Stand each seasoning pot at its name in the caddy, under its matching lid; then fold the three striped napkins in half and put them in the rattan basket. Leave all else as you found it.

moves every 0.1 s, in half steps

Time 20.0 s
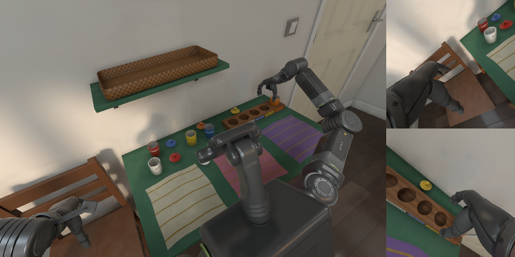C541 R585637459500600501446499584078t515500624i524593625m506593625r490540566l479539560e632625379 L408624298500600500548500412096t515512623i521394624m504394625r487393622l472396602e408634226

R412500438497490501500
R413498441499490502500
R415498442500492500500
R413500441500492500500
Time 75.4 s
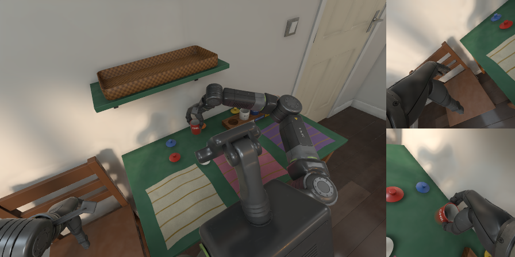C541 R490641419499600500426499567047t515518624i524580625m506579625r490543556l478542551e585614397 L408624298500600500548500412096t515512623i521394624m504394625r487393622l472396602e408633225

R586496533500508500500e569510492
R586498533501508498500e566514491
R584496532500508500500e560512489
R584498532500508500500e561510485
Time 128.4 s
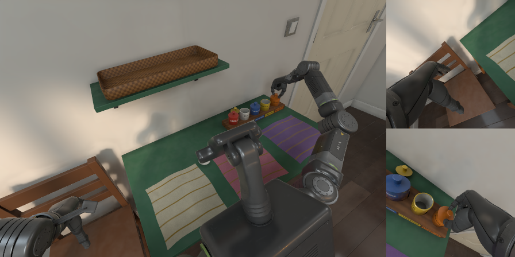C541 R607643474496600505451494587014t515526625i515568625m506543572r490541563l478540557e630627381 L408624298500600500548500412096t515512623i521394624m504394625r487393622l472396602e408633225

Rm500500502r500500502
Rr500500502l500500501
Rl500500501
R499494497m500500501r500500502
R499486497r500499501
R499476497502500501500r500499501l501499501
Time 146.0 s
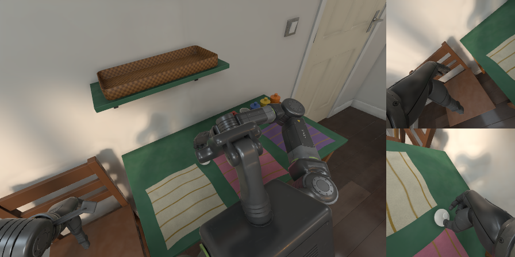C541 R495654379500600500415500552017t515525625i515569625m506544574r490541566l478539560e588619398 L408624298500600500548500412096t515512623i521394624m504394625r487393622l472396602e408633225

hold
hold
hold
R504498500
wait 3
R502504501
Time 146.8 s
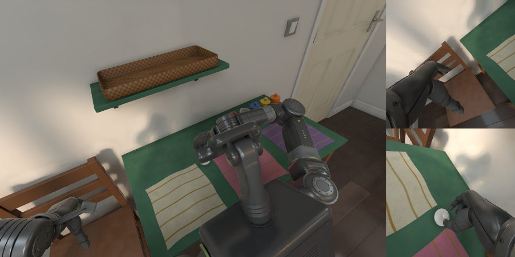C541 R495654379500600500415500552017t515525625i515569625m506544574r490541566l478539560e588619398 L408624298500600500548500412096t515512623i521394624m504394625r487393622l472396602e408633225

R504512501
R504522501
R504526500
R503524499
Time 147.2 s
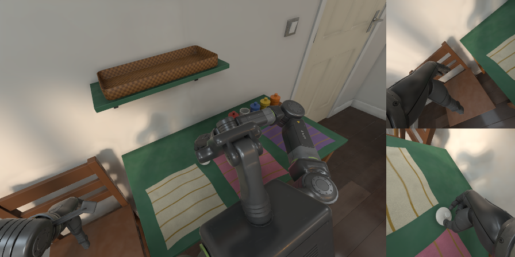C541 R495658380500600500415500552017t515525625i515569625m506544574r490541566l478539560e588621398 L408624298500600500548500412096t515512623i521394624m504394625r487393622l472396602e408633225

R503518499
hold
hold
hold
Rt500505500i500497500
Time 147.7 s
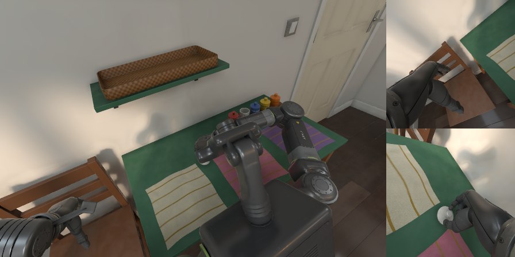C541 R495660380500600500415500552017t515525625i515569625m506544574r490541566l478539560e589623399 L408624298500600500548500412096t515512623i521394624m504394625r487393622l472396602e408633225

Rt500507500i500495500
Rt500507500i500495500
Rt500506500i500495500
Rt500506500i500495500
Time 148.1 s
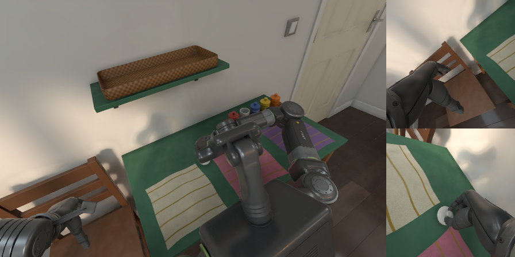C541 R495660380500600500415500552005t515533625i515563626m506544574r490541566l478539560e589623399 L408624298500600500548500412096t515512623i521394624m504394625r487393622l472396602e408633225

Rt500506500i500495500
Rt500502499i500498499
Rt501506498i501494498m500500499l501500499
Rt501510496i501490497m500500497r500500497l501500497
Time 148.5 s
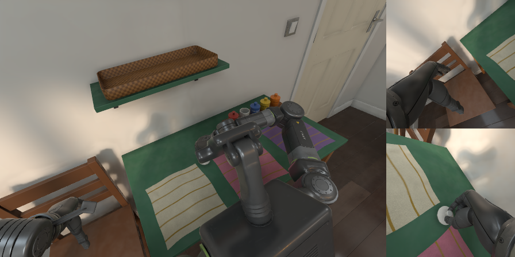C541 R495660380500600500415500552003t515535625i515561625m506544574r490541566l479539559e589623399 L408624298500600500548500412096t515512623i521394624m504394625r487393622l472396602e408633225

Rt501512496i502488497
Rm500500497r500500497l501500497
Rm500500497r500500497l501501497
Ri502489496m500500497
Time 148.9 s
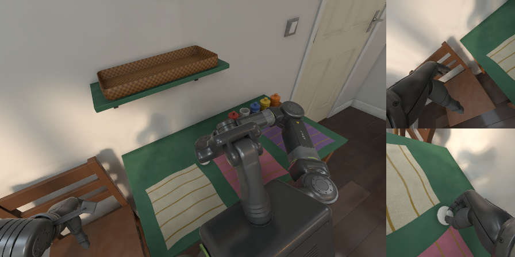C541 R495660380500600500415500552002t515536624i516561626m507544570r490540561l479539555e589623399 L408624298500600500548500412096t515512623i521394624m504394625r487393622l472396602e408633225

Rt501512496m500500497r500500497l500500498
Rm500500497l500500498
Rm500500497r500501497l500500498
R502492501
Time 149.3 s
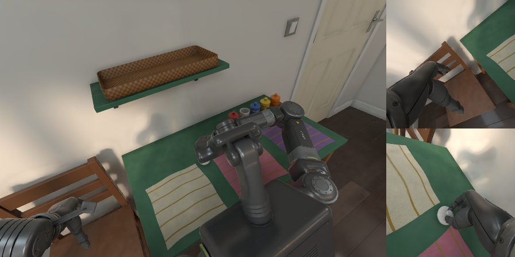C541 R495660380500600500415500552002t515536624i516561625m507544566r490541559l479540553e589623399 L408624298500600500548500412096t515512623i521394624m504394625r487393622l472396602e408633225

R503482499m500500497r500501498l500501499
R504464501e501478496
R509448505502500501500
R523444518502502501500t502511497m500501499r499501499l500501499
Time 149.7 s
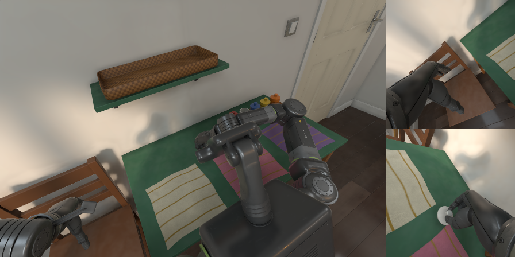C541 R496653380500600500415500552002t515536624i516561625m507544563r490541557l478541552e589619398 L408624298500600500548500412096t515512623i521394624m504394625r487393622l472396602e408633225

R543452534500504500500
R559462548500508500500
R566472556500510500500
R565476555500508500500
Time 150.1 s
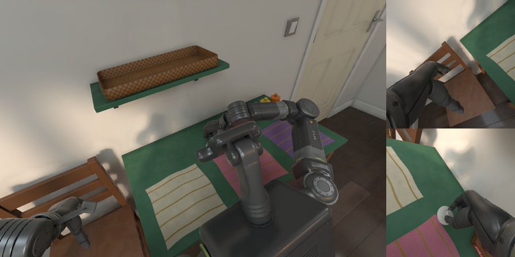C541 R507646390500600500418500557002t515536624i516561625m507545563r489542556l478541551e600619395 L408624298500600500548500412096t515512623i521394624m504394625r487393622l472396602e408633225

R566480556500508500500e562506479
R566478556500510500500e562504477
R568478556500510500500
R566478556500508500500
